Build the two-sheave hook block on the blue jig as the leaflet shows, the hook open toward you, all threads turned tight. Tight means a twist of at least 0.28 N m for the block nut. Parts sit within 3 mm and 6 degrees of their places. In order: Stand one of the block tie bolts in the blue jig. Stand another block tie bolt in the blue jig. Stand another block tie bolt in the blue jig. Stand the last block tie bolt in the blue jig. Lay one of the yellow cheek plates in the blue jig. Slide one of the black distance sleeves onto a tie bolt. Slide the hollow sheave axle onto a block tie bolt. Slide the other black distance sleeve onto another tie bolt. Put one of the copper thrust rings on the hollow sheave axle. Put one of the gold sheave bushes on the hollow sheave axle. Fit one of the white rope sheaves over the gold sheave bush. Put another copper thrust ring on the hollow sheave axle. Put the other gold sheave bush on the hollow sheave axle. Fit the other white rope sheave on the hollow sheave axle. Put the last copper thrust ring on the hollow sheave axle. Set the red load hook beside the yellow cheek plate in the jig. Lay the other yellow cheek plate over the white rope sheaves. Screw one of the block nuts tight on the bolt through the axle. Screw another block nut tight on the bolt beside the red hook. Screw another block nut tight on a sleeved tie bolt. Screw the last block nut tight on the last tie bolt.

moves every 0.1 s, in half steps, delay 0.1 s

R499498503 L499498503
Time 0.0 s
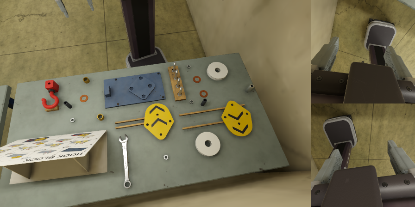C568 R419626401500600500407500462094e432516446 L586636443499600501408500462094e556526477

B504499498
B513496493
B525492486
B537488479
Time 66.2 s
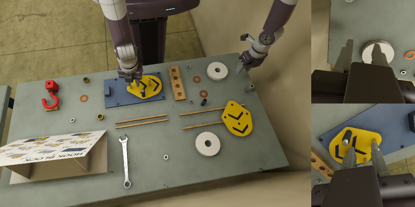C568 R468675346501600499400501508032e461552367 L608683366499600501405499469040e589562385

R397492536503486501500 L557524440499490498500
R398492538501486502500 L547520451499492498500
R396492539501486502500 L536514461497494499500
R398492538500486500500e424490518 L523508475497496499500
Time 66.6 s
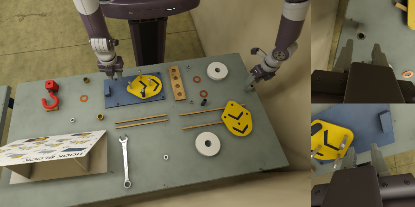C568 R450674352501600500400501499032e450549368 L618688355499600501407500464040e592571382

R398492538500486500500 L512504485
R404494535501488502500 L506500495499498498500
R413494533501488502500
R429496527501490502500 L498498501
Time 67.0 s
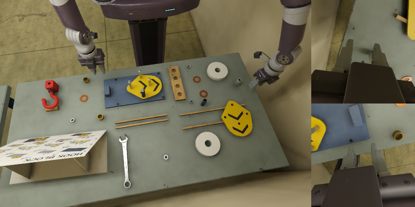C568 R429672359501600500401501489032e434547373 L621689353499600501408499462040e593575381

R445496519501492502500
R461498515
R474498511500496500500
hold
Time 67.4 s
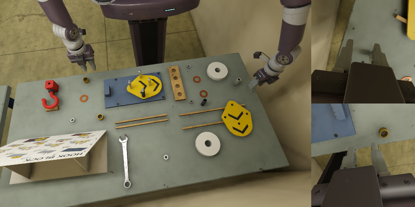C568 R419672363500600500401500484032e425546375 L621689352499600500408500462040e592575381

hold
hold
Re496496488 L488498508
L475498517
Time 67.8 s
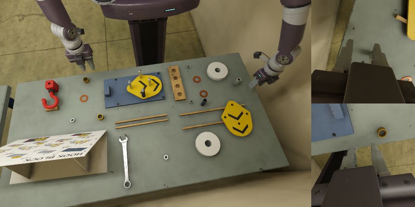C568 R418672363500600500401500483032e424546376 L621689353500600500408500462040e592575381

L457498526499502498500
L447500533
L451496532500502500500
L460498527
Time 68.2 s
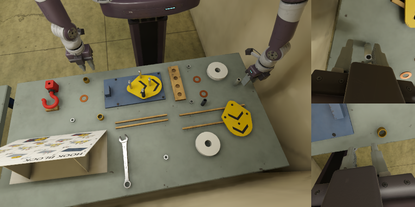C568 R418672363500600500401500484032e423546374 L612689358500600500407500463040e590570381

L471498522
L480498514
hold
hold
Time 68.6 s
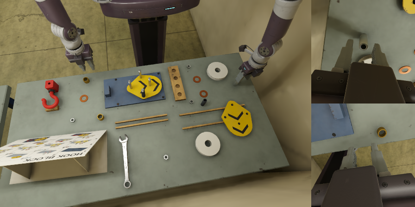C568 R418672363500600500401500484032e423546374 L606689362500600500407500463040e588567381

hold
Re495496489 L494508510
L489518514
L492534511
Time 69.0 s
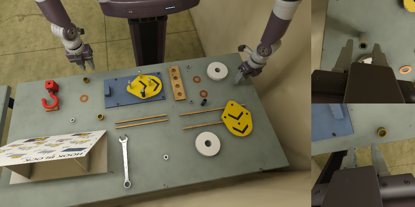C568 R418672363500600500401500484032e423546374 L605690363500600500407500463040e588567381

L496544506
L499538503
L499526503
R499498503 L499512503
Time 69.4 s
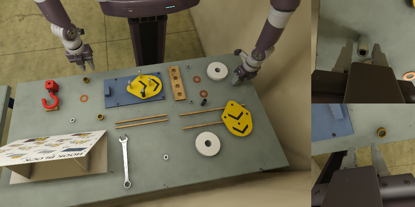C568 R418672363500600500401500484032e423546373 L605699364500600501407500463040e590575380

hold
hold
L498498501500500500460
hold
hold
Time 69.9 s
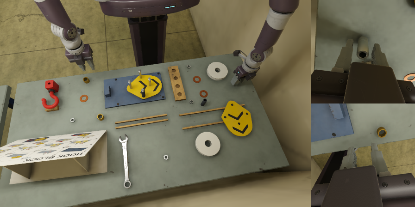C568 R418672363500600500401500484032e423546373 L605700364500600500407500463038e590576380

hold
hold
hold
L492482502
L480468501
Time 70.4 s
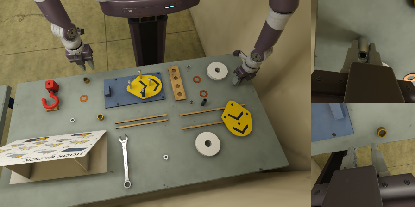C568 R418672363500600500401500484032e423546373 L604698364500600500407500463021e589575380

L461466498
L438470498
L415472496
L401474494
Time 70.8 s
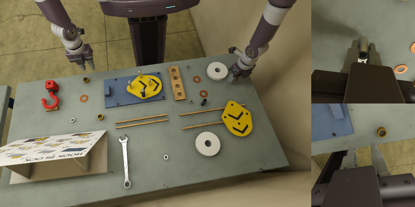C568 R418672363500600500401500484032e423546373 L592692363500600500407501463021e582567376

L393476496
L390476495
L390476495499500503500
L388474496
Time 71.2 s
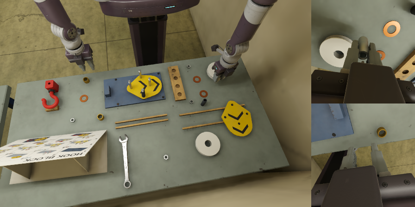C568 R418672363500600500401500484032e423546373 L573688361500600500407500463021e570562372

L388474496
L389474493
L393474492
L393472492
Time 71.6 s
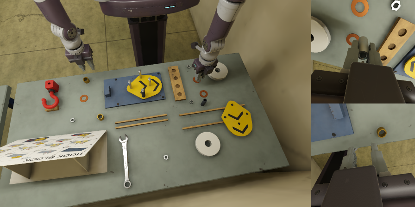C568 R418672363500600500401500484032e423546373 L546682361500600500407500463021e545555369

L392472490
L390472491
L389472489
L389472489
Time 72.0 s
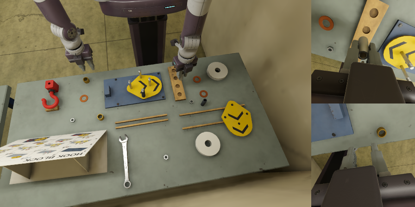C568 R418672363500600500401500484032e423546373 L527678360500600500407500463021e530552369

L394472489
L397472492
L412478495
L427482497
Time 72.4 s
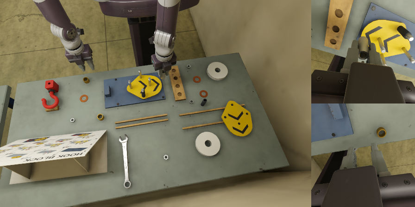C568 R418672363500600500401500484032e423546373 L503672358501600500407501463021e510548375

L441488499
L451492500
L466500499
L480508501
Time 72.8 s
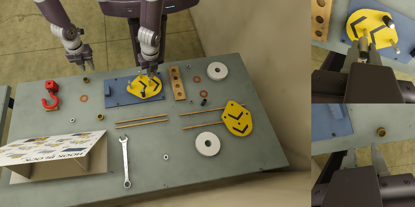C568 R418672363500600500401500484032e423546373 L492671357500600500407501463021e504548377

L491506500
hold
L501498502
hold
hold
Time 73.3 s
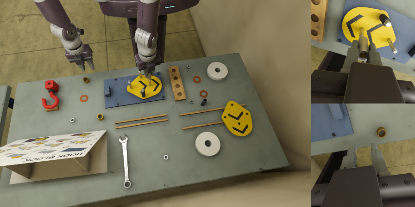C568 R418672363500600500401500484032e423546373 L491672357500600500407500463021e503549377

hold
L504498503
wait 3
L502506508
L503514514
